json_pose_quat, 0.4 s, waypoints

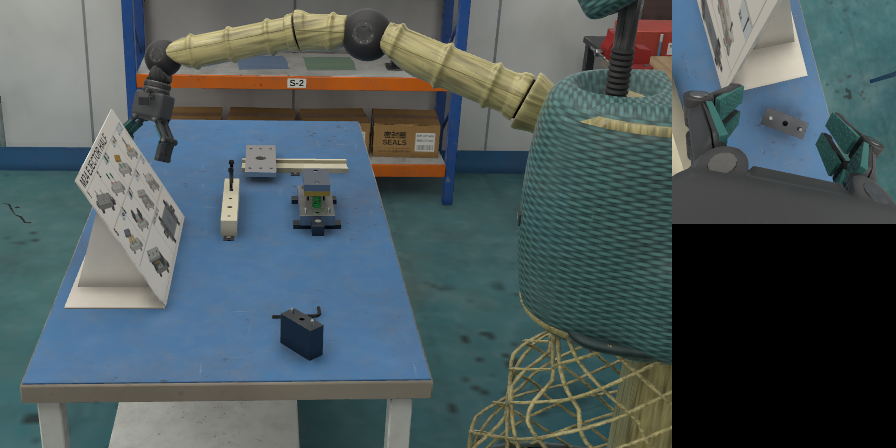R 1064 -195 129, 12 41 -90, 95 -30 -1, 101. Base. Camera 320 1801 922, 13 -90 -42, -99 -16 3
{"arm": {"position": [1.064, -0.195, 0.129], "rotation": [0.133, -0.788, -0.575, -0.176], "gripper": 0.101}, "base": [0.000, 0.000, 0.000]}

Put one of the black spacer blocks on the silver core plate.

{"arm": {"position": [1.072, -0.194, 0.116], "rotation": [0.124, -0.809, -0.545, -0.185]}}
